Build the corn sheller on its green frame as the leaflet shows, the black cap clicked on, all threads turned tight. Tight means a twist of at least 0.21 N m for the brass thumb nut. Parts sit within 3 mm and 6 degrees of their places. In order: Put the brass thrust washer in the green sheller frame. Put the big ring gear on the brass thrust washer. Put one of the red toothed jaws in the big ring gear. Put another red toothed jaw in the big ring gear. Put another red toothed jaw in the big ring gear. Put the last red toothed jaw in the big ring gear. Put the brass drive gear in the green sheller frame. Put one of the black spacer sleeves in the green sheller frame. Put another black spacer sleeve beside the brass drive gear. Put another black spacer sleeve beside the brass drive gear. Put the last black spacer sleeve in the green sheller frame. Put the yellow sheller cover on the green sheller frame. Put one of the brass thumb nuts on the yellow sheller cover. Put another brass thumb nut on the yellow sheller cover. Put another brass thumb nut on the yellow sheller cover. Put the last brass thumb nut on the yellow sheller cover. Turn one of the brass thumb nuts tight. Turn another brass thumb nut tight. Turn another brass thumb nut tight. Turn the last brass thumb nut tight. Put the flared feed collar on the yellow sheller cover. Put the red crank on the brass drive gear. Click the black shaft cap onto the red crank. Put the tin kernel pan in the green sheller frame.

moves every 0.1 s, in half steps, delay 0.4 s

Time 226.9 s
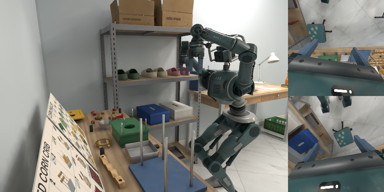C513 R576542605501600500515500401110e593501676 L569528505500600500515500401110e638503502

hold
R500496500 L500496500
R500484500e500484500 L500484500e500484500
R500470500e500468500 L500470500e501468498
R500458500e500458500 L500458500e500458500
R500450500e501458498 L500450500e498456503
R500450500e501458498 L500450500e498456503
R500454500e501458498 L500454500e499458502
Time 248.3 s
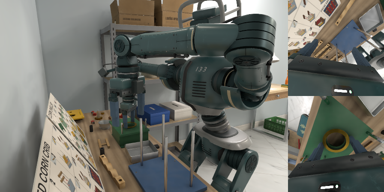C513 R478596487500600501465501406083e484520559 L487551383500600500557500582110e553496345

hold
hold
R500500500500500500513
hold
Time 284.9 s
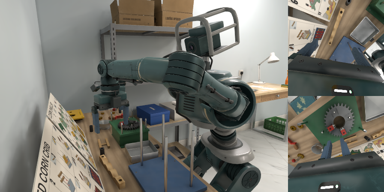C513 R467573492500600500513500401027e495523561 L469568408500600500576500565110e522513355

R485486552499538502500
R486490555499538502500
R487494557499538502500
R486498559499538502500
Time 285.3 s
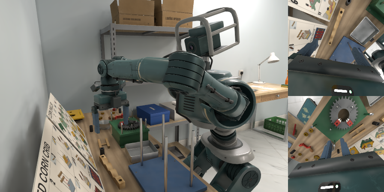C513 R464566502499600500484500401027e500522566 L469568408500600500576500565110e522513355

R486502559502538501500
R485502561499538502500
R484500558499538502500
R486498559499538502500
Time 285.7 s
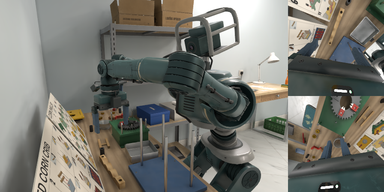C513 R461564514497600499456498410027e506524573 L469568408500600500576499565110e522513355

R486500559499538502500
R486500559499536502500e523508516
R485500561499538502500e521508515
R484500558498538503500e520510514
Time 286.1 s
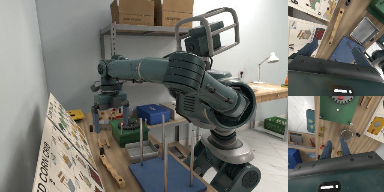C513 R458564527496600500432497427027e512527578 L469568408500600500576500565110e522513355

R486500559498538503500
R486500559498538503500
R484500558497538501500
R484500558497538501500
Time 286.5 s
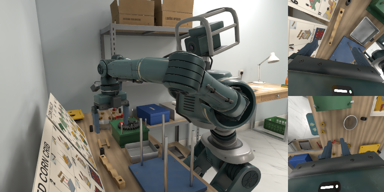C513 R455564541495600500414495449027e517530582 L469568408500600500576500565110e522513355

R486500559496538502500
R485500561498538503500
R485500561498536503500
R486500559497536501500
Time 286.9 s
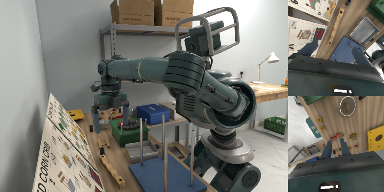C513 R452564554493600500403493477027e520532584 L469568408500600500576500565110e522513355

R486500559497538501500
R484500558498538503500
R484500558496538502500
R486500559496538502500
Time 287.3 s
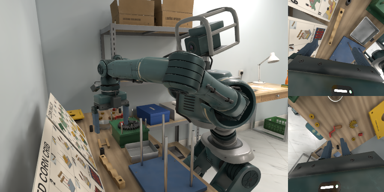C513 R448564567491600499401491505027e522534585 L469568408500600500576500565110e522513355

R485502556496538502500
R486504555496538502500e498490496
R486508555496536502500
R485512552496536502500
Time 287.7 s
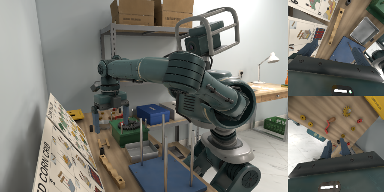C513 R445564580490600499406491534027e522534585 L469568408500600500576500565110e522513355

R487520546496538502500
R488524544496538502500
R491528543496538502500
R490532541496538502500
